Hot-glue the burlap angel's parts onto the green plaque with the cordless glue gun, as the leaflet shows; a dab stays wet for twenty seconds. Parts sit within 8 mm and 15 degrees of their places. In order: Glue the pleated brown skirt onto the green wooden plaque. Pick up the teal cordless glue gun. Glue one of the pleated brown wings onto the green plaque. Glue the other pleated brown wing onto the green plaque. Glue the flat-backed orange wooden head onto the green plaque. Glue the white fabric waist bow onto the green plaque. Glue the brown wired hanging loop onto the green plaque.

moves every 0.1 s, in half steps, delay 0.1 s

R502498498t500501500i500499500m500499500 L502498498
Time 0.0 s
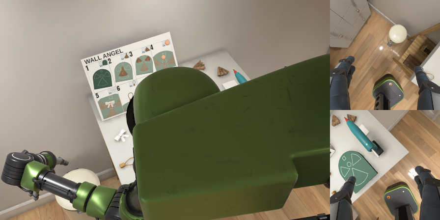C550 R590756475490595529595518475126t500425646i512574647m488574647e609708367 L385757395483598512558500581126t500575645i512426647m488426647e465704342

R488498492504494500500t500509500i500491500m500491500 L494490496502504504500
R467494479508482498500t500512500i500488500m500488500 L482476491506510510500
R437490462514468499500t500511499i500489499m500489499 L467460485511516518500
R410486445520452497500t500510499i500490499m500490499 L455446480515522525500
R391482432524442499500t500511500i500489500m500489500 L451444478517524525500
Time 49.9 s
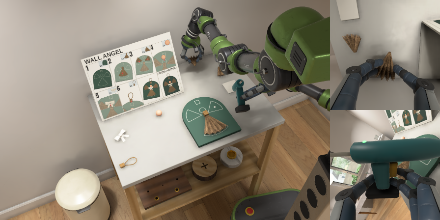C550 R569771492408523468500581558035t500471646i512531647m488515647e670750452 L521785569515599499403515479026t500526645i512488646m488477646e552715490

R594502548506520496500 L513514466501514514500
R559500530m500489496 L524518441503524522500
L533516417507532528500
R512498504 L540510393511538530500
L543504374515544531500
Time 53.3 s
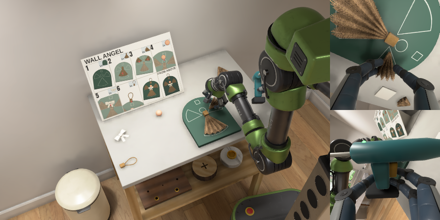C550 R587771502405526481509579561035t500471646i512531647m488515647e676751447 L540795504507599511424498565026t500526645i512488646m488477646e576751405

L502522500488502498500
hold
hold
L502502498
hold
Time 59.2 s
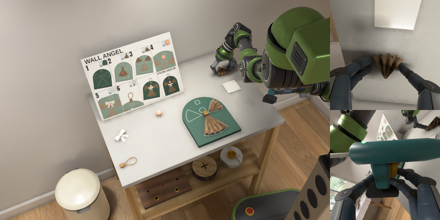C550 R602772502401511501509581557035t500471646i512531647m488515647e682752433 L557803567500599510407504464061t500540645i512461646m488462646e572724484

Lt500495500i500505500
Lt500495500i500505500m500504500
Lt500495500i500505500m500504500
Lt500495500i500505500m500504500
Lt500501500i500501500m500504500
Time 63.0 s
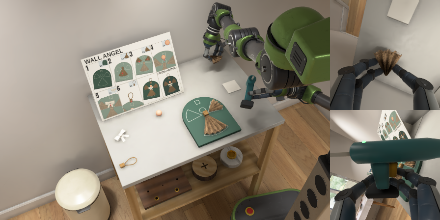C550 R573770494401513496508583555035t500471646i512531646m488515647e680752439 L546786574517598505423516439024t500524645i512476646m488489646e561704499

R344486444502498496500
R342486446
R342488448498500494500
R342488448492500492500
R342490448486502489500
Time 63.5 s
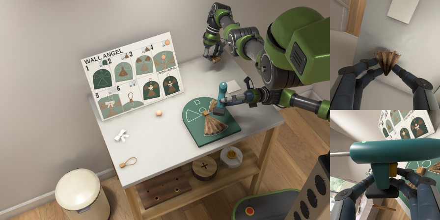C550 R542769484401515495510583555035t500471646i512531646m488515647e668751447 L545786574517598505423516439024t500524645i512477646m488490646e561704499

R346494448478502487500
R350500446473502483500
R370506451469502481500
R398514458471500483500
R431514469476500487500 Li500505499m500508498
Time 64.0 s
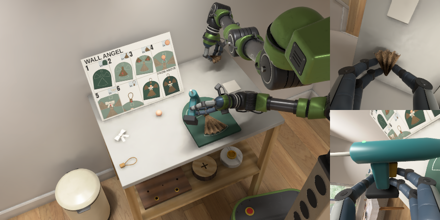C550 R513769474403524492519589542035t500471646i512531646m488515647e648745452 L545786574517598505423516439023t500523645i512477646m488490646e561704499

hold
R486502491
hold
hold
hold
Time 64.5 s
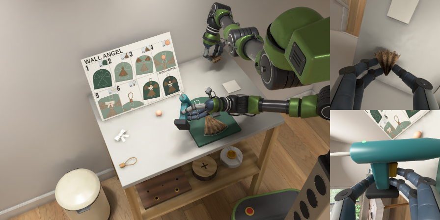C550 R506771471404528490523591534035t500471646i512531646m488515647e639741453 L545786574517598505423516439022t500523645i512478646m488491647e561704499

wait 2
Rm500490497
R504496498500500500500 L504494494
hold
R504496498
hold
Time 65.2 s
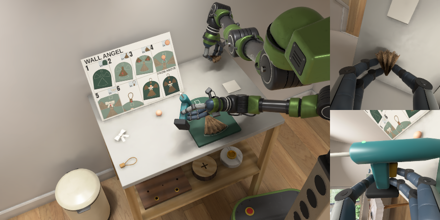C550 R506771471404528490523591534035t500471646i512531646m488515647e639741453 L545785574517598505423516439021t500523645i512478646m488491647e561704499

hold
R504508498
R504520500
R504526500500502500500
R504522500
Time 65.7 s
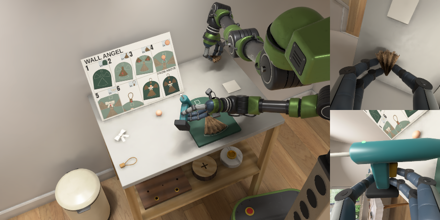C550 R507773471404528490523591534035t500471646i512531646m488515647e639741453 L546785574517598505423516439021t500523645i512478646m488491647e561705499

R504514498
Lt500492498m500507497
R504500498
hold
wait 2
Rt500511497i500490498m500488495
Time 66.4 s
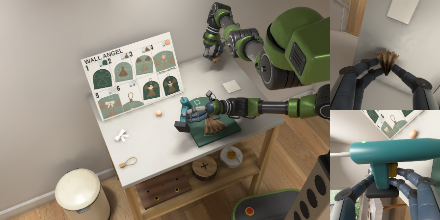C550 R507776471404528491523591534035t500471646i512531646m488515647e638740454 L546785574517598505423516439020t500522645i512478646m488491647e561705499

Rt500521493i500482495m500480491
Rt500531487i500474492m500473486
Rm500472486
Ri500479493m500471485
Ri500481494m500470485
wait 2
Rt500523492i500486496m500477489
Rt500518495i500490497m500480492 Lt500496499i500502500m500506498
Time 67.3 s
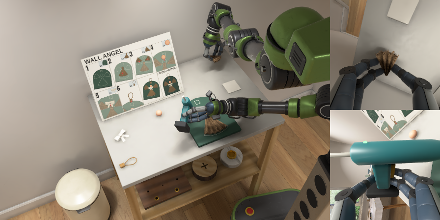C550 R507776471404528491523591534030t500474644i512525646m488516647e638740454 L546785574517598505423516439020t500522645i512478646m488491647e561705499

Rt500515496i500493498m500483493
R504494498t500512497i500493498m500484494 L502496496502498500500
R510478494504498502500t500511498i500492498m500486494 L502500500506488500500
R525460487508496506500t500509498m500487495 L500506504514476499500
R555452466513492515500t500509498i500492498 L496512510520460497500
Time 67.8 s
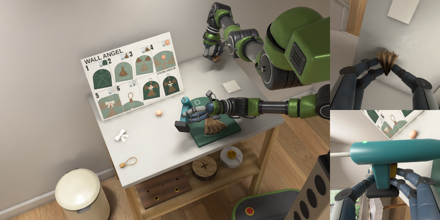C550 R507775471404528491523591534033t500472645i512530646m488516647e638740454 L546785574517598506424517438021t500522645i512478646m488491647e561705498

R588454441517486523500t500509498 L493514514526446497500
R613466420515480529500i500492499m500487495 L489514514530436495500
R626472407511476530500t500508499i500492499 L488512510530430493500
R630480403505474528500 L486510501528426489500
R630484401499472524500m500488495 L482508495527424487500
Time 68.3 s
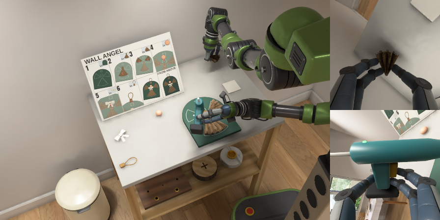C550 R522767461403516484508590543035t500471645i512531647m488515647e655748447 L544788578513595528449530419021t500522645i512478646m488491647e560714492

R632490403495472520500m500489496 L480506489525424485500
R636496405489470518500 L481504481523426485500
R639506411485472513500 L481500473521426481500
R643518417482472509500 L479498465519426479500
R643536431478478503500 L482496457515424477500
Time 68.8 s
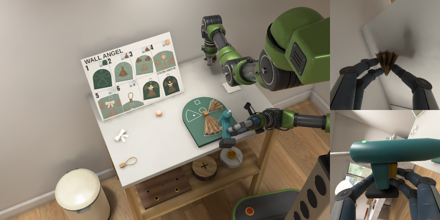C550 R548766442406503466488591540035t500471646i512531647m488515647e675752439 L540790576502588547497547412021t500522645i512478646m488491647e558726481

R640554445476482499500 L480496451513424474500
R633578467476492493500 L482496443511426472500
R623598485476502489500 L480494437509426468500
R610610500481512485500 L483492431507428466500
R596612508485518483500 L481490427505428466500
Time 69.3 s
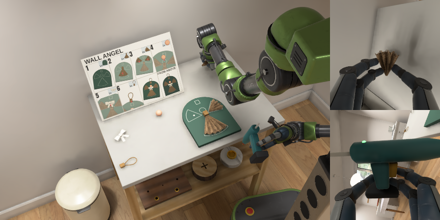C550 R577779432409498458487597523035t500471646i512531647m488515647e694751432 L535789566491584553552550431021t500522645i512478646m488491647e557738464

R576598511489518484500 L483490421503428466500
R558578510492516488500 L481490417501428466500
R536550507496512492500 L483490415501428464500
L481490413499428464500
R508508500 L481490411497428464500
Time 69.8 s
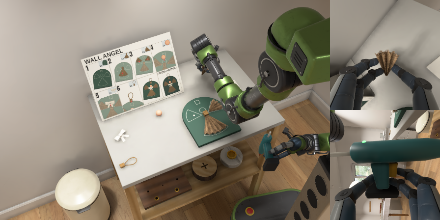C550 R590796435405503468498599517035t500471646i512531647m488515647e697750430 L531787551485586549588534467021t500522645i512478646m488491647e558745449

L481490409495428466500t500495499i500504499m500507497
L481492409493428466500t500494499
L481492409493428468500m500508497
L481494409491426468500m500507497
L481494411491426470500
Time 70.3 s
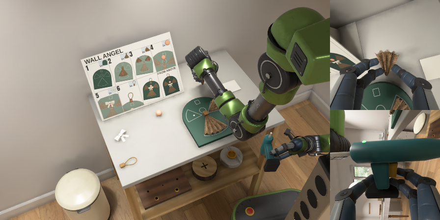C550 R590796435405504468499599517035t500471646i512531647m488515647e697750429 L527786533484591538598512513021t500523645i512479646m488491647e562750435

L483496413489426470500t500495498i500503499
L483496413489426472500m500506498
L483498415489426472500
L483498419491426474500
L485498423491424474500
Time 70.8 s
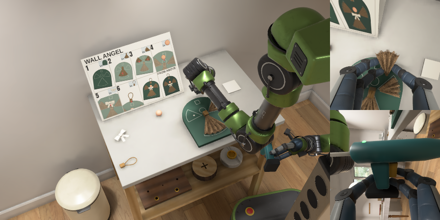C550 R590796435405504468499599517035t500471646i512531647m488515647e697750429 L524785518487596525584497555021t500523645i512479646m488491647e566751426

L485498425491424476500
L485500425491424476500
L487502429493424478500
L485504433493426480500
L484506439495430482500
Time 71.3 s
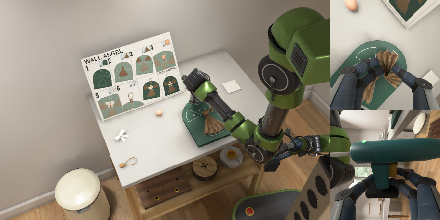C550 R590796435405504468499599517035t500471646i512531647m488515647e697750430 L521786503494599515545490589021t500523645i512479646m488491647e573752417

L486510449497440486500
L489514462498454490500
L493512478498470494500
L496508488
hold
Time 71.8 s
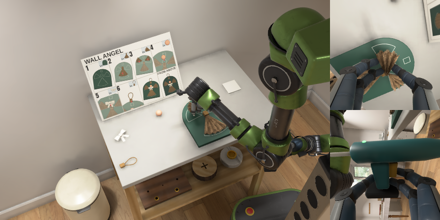C550 R590796435405504468499599517035t500471646i512531647m488515647e697750430 L518788494499599511507489599021t500523645i512479646m488491647e578751412

hold
Rt500509498m500490497
hold
hold
hold
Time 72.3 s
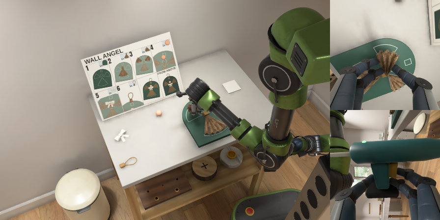C550 R590796435405504468499599517035t500471646i512531647m488515647e697750429 L518788493499599510504490599021t500523645i512479646m488491647e579751411

R500500498
L500500502
hold
R500500500
hold
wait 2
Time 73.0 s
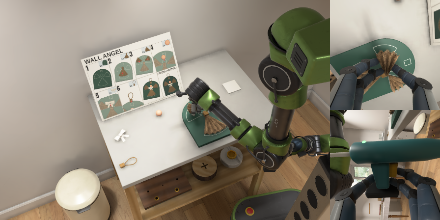C550 R590797435405504468499599517035t500471646i512531647m488515647e697750430 L518789494499599510504490599021t500523645i512479646m488491647e578751412

L500512498494500498500
L498526498490500494500
L498536500486500491500
L498538500486500489500
L498534500486500491500
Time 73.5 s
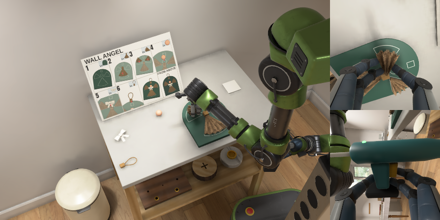C550 R590797435405504468499599517035t500471646i512531647m488515647e697750430 L517792494502600505504495600021t500523645i512479646m488491647e577752413

L498530500486500491500
L500526500488498494500
L500522500490498494500
L502516498
L500508498
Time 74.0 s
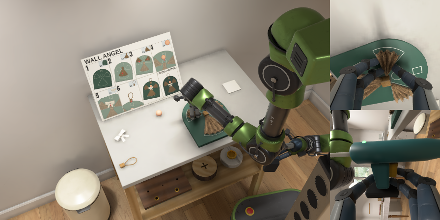C550 R590797435405504468499599517035t500471646i512531647m488515647e697750430 L517799494508600497503503600021t500523645i512479646m488491647e573752417

hold
hold
hold
Lt500497500i500501500m500504499
Lt500499500i500501500m500500501
Lt500501500i500498500m500498500
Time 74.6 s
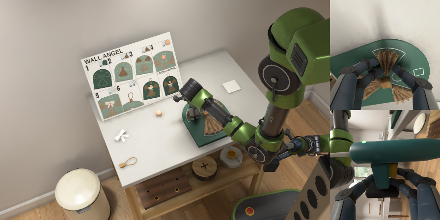C550 R590797435405504468499599517035t500471646i512531647m488515647e697750430 L517799494508600496503504600021t500523645i512479646m488491647e573752417

Lt500503500i500497500m500497500
Lt500504500i500496500m500496499
Lt500508500i500492500m500488499
Lt500509500i500491500m500480500
Lt500505500i500495500m500483500
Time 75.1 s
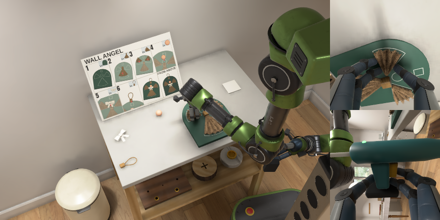C550 R590797435405504468499599517035t500471646i512531647m488515647e697750430 L517799494508600496503504600032t500528646i512474647m488486647e573752417

Lt500501500m500490500
Lt500499500
hold
Lt500499500
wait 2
R510502502498504498500 L502482498t500498500i500502500m500502500
R520504509496508496500 L504464500500502500500t500494499i500504499m500505499
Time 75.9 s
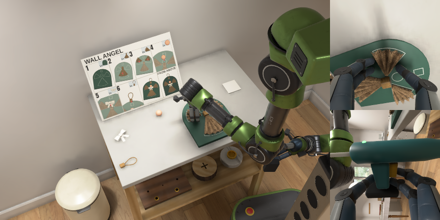C550 R590797435405504468499599517035t500471646i512531647m488515647e697750430 L517799494508600496503504600046t500532646i512469647m488469647e573752417

R529506517492512494500 L514444505504506504500t500499500i500501500m500501500
R535508521490514492500 L532434513508512508500m500499500
R533508519490514492500 L565442528517526515500
R529506517492514494500 L598454546525540521500
R520504509 L626472557531552523500
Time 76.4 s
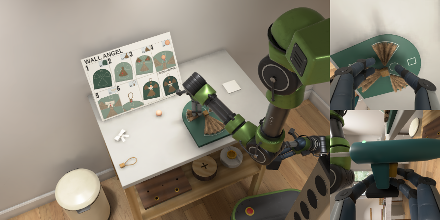C550 R595798438403507475504599512035t500471646i512531647m488515647e701749426 L521790496504600499508500600043t500530645i512471646m488471646e574752416

L640480563531558523500
L644488568527562521500
L641492569521564519500
L637496569515564517500
L630498565510560512500
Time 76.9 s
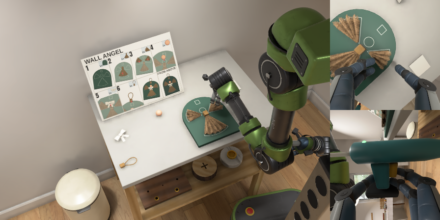C550 R597799439403508479506599510035t500471646i512531647m488515647e703748425 L546786508492598518546487588043t500531645i512470646m488470646e577751406

L610498554506552510500
L586498541504542508500
L555498526
L530498513502514502500
hold
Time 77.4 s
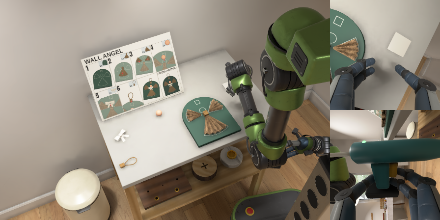C550 R597799440403508479506599510035t500471646i512531647m488515647e703748425 L566786519492596525573489568043t500531645i512470646m488470646e574752410

hold
hold
hold
R500496500 L500496498
R500488500e500488500 L500486498e500488502
R500474498e500474500 L500472498e500474502
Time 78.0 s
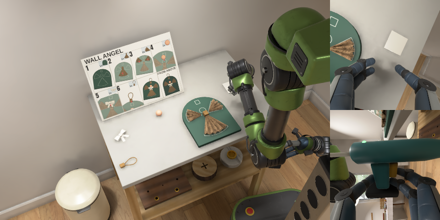C550 R597799440403508479506599510035t500471646i512531647m488515647e703748425 L568785520492596526574489566043t500531645i512470646m488470646e573752411

R500456498e500458500 L500456498e500458502
R500442498e504446498 L500442498e500448502
R500432498e508440494 L500432498e500444504
R502434498e506440496 L500434498e500442504
R502438498e504440498 L500438498e500442502
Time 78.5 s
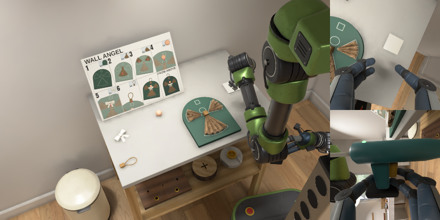C550 R597789440403508479506599510035t500471646i512531647m488515647e704741425 L568776520492596526574489566043t500531645i512470646m488470646e573744411

R500440498e500442498 L500442498e500442502
R500440500e500442500 L500442500e500442502
R500440500e500442500 L500440500e500442502
R500440500e500442500 L502440498e500442502
R500440498e500442500 L502442498e500442500
